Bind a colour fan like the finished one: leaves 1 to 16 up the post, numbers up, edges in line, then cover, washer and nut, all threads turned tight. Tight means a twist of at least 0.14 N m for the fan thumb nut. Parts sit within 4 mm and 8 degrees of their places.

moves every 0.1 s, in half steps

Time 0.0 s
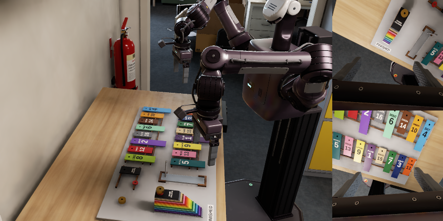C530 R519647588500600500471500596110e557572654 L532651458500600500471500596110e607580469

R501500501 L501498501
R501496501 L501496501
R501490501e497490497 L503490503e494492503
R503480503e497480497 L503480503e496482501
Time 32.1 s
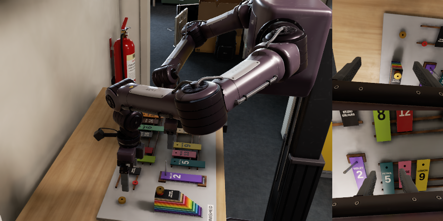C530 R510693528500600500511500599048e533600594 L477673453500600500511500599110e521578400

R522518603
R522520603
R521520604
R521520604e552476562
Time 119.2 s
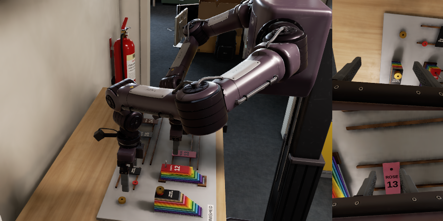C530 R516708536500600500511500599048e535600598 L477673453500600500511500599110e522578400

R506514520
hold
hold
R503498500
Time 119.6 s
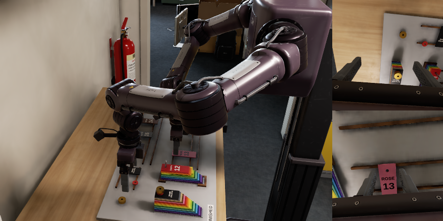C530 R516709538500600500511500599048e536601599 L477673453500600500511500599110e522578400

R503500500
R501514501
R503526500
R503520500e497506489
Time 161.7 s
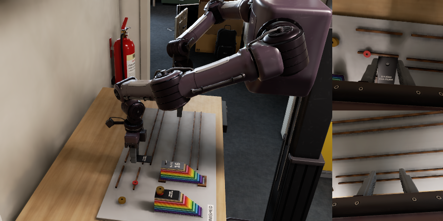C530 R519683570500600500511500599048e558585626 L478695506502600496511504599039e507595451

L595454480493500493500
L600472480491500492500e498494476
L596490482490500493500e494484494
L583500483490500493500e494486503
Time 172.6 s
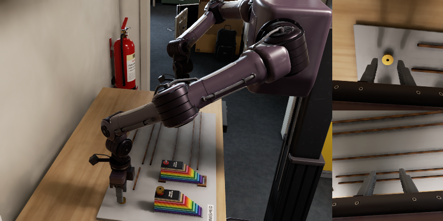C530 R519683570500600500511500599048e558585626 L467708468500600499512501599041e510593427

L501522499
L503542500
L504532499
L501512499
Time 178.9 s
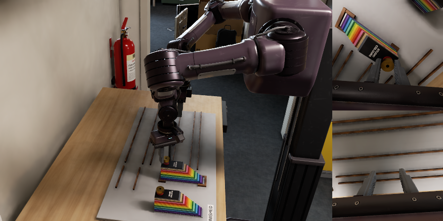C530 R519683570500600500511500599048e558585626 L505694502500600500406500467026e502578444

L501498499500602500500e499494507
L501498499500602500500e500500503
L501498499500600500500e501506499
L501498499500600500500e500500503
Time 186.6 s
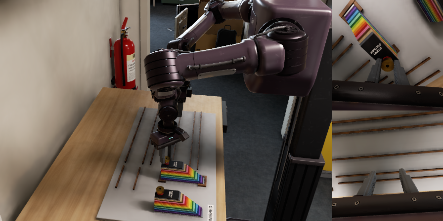C530 R519683570500600500511500599048e558584626 L505694502500600499414500449025e502578444

L501498499500602500500e500502503
L501498499500602500500e499496504
L501498499500602500500e499494504
L501498499500602500500e501506499
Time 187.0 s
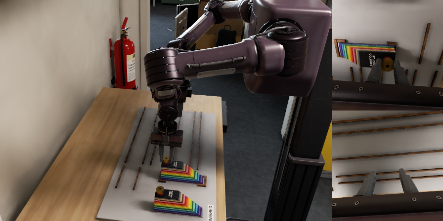C530 R519683570500600500511500599048e558585626 L505695502500600499403500525025e502577445

L501498499500602500500e500500500
L501498499501602499500e500500503
L501498499500594500500
L501498499500558500500
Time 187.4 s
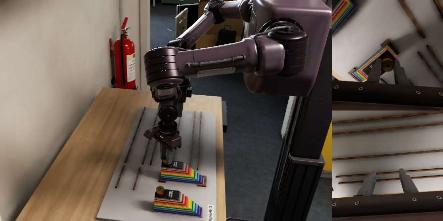C530 R519683570500600500511500599048e558584626 L505695502500600499443500582025e502577445

L501498499500520500500
hold
hold
L501498499500500500510
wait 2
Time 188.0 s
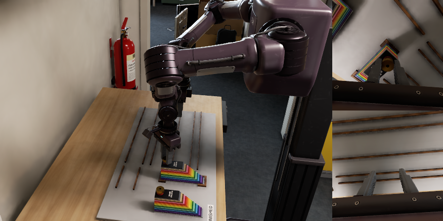C530 R519683570500600500511500599048e558585626 L505695502500600499446501584030e502576446

hold
hold
hold
L501498496500492500500
L501498496500480500500
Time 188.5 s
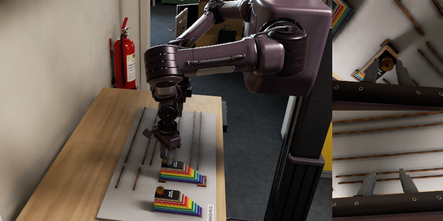C530 R519683570500600500511500599048e558584626 L505694502500600499444501583035e502576446

L501500499501454501500
L501500499501420501500
L503500497500400500500
L501498499500394500500
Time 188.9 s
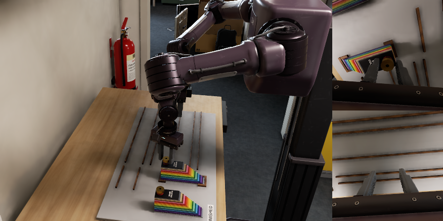C530 R519683570500600500511500599048e558584626 L505694502500600499409500542035e503581442

L501498499500392500500
L500500497499392501500
L503500497499394501500
L503498497501392501500
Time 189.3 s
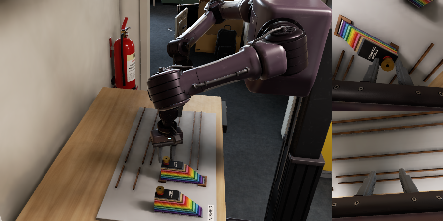C530 R519683570500600500511500599048e558584626 L505694502500600499404500471035e506589438

L501498499501392501500
L501500499499392501500
L501500499499394501500
L501500499501394501500
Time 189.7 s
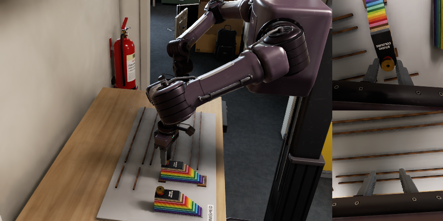C530 R519683570500600500511500599048e558584626 L505694502500600499466499406035e509596434

L501498499501392501500e511522494
L503498497500392500500
L501498499500392500500
L501500499499392501500
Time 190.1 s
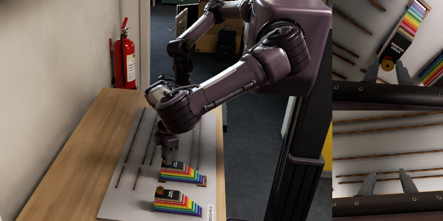C530 R519683570500600500511500599048e558585626 L505694502500600500547500412035e512601432

L501500499499394501500e503506503
L503500500500394500500e499498501
L501498499501392501500e499496501
L503498497500392500500
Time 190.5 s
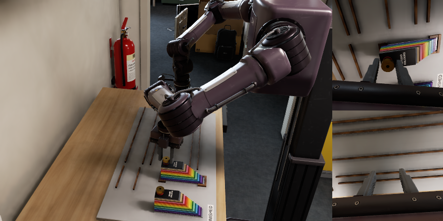C530 R519683570500600500511500599048e558584626 L505694502500600499594500465035e513602432

L501498499500394500500e499500504
L503500497499392501500e497498503
L501498499500416503500e499500501
L503498500500462500500
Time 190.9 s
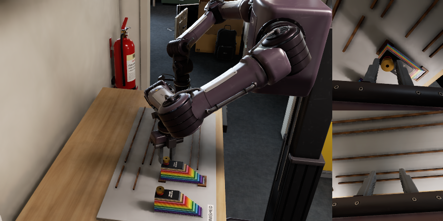C530 R519683570500600500511500599048e558585626 L505694502500600499588501548035e513603432

L501498499
hold
hold
L503500497501500501486
hold
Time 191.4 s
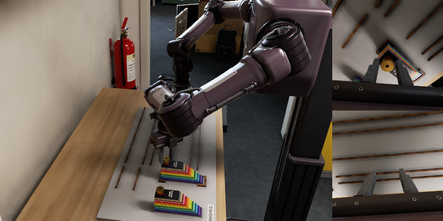C530 R519683570500600500511500599048e558585626 L505694502500600499586500551035e513603432

L501500496500500500500
L500500497
hold
hold
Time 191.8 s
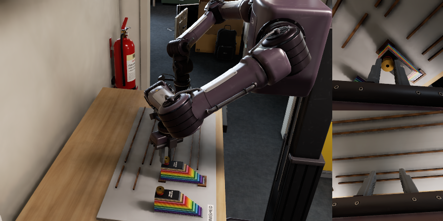C530 R519683570500600500511500599048e558585626 L505695502500600499586500551025e513603432

hold
hold
L501500499500508500494
L501500499500520500500
L501500499500546500500
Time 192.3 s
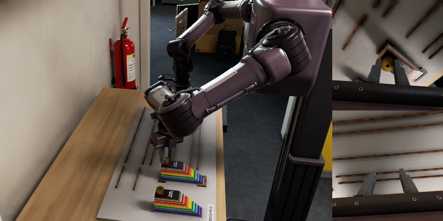C530 R519683570500600500511500599048e558585626 L505695502500600499589500545025e513602432

L501500499500580500500
L501500499500600500500e485474510
L501500499501606499500
L501500499500608500500
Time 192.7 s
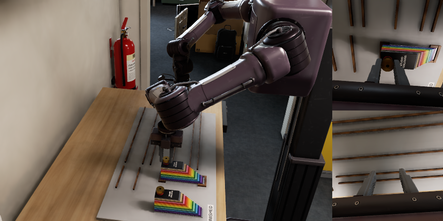C530 R519683570500600500511500599048e558584626 L505695502500600500597500476025e510597433

L501500499500608500500
L501500499499608499500e483470517
L501500499499608499500
L501500499500608500500
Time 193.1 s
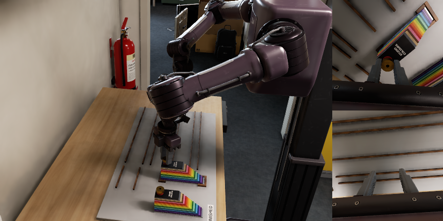C530 R519683570500600500511500599048e558585626 L505695502500600499548499412025e507591436

L501500499500606500500e486466517
L501500499500608500500
L503500497500608500500
L503500497500606500500
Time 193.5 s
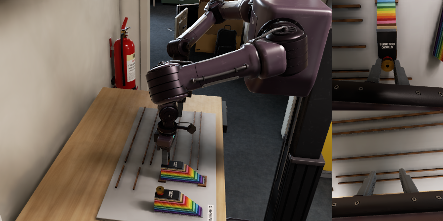C530 R519683570500600500511500599048e558585626 L505695502500600500467500405025e504584440

L503500497499608499500
L503500497499608499500
L503500497500606500500e496484516
L501500499500608500500e499496504
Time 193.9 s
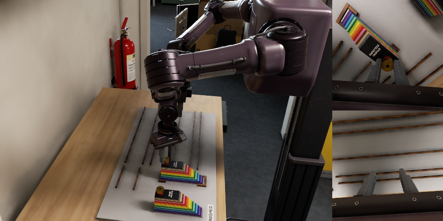C530 R519683570500600500511500599048e558584626 L505695502500600499408500460025e502578444

L501500499499608499500e499496507
L501498499500606500500e500500503
L501498499500608500500e501506499
L501498499499608499500
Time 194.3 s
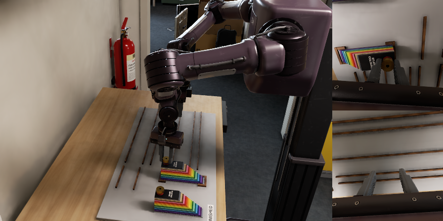C530 R519683570500600500511500599048e558584626 L505695502500600500405500531025e502578444

L501498499499608499500
L501498499500584500500
L501498499500538500500
hold
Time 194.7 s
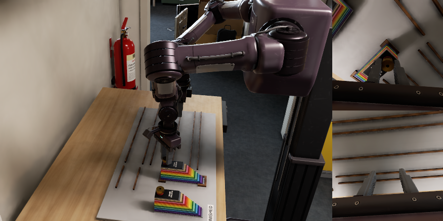C530 R519683570500600500511500599048e558585626 L505695502500600499446500584025e502574448

hold
L500498497500500500510
hold
hold
hold
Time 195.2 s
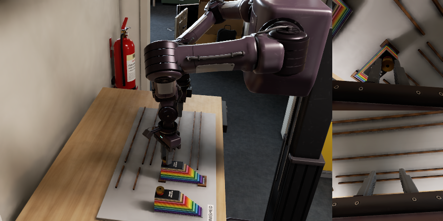C530 R519683570500600500511500599048e558584626 L505695502500600499446500584028e502574448

hold
hold
L504500499500498500500
L504500499500486500500
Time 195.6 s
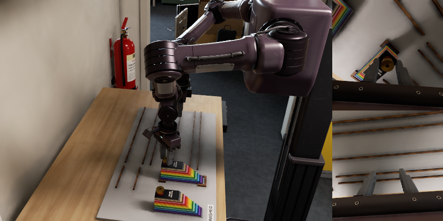C530 R519683570500600500511500599048e558584626 L505695502500600499445501583035e502574448

L503498497500470500500
L500498497500440500500
L501500499500414500500
L503500497501402501500
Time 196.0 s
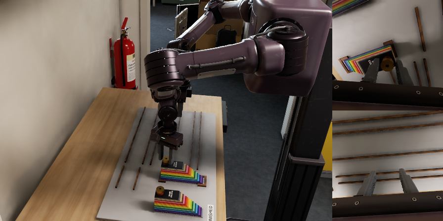C530 R519683570500600500511500599048e558585626 L505695502500600499411501545035e502578445

L503500497501400501500
L503500497500400500500
L501498499500400500500
L501498499501400501500
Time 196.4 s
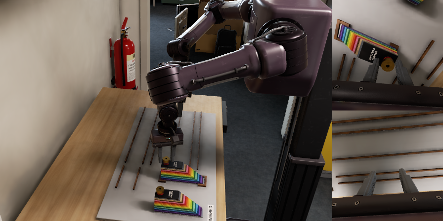C530 R519683570500600500511500599048e558584626 L505695502500600500405500469035e504585439

L501500499500400503500
L501500499499400501500
L501498499500400500500
L503498497500400500500
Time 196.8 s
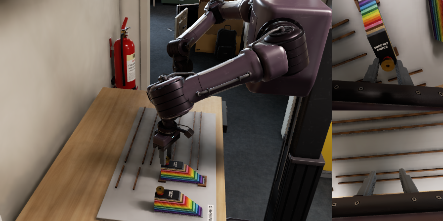C530 R519683570500600500511500599048e558584626 L505695502500600499445500416035e507592436

L503500497500400500500
L501500499501400501500
L501500499500400503500
L501498499499400501500e510520498
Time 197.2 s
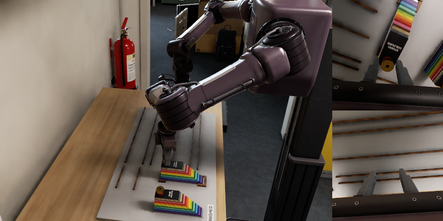C530 R519683570500600500511500599048e558584626 L505695502500600500528500404035e511598433

L501498499500400500500
L501500499500400500500
L504500499500400500500e510518498
L503498497500400500500e501502501
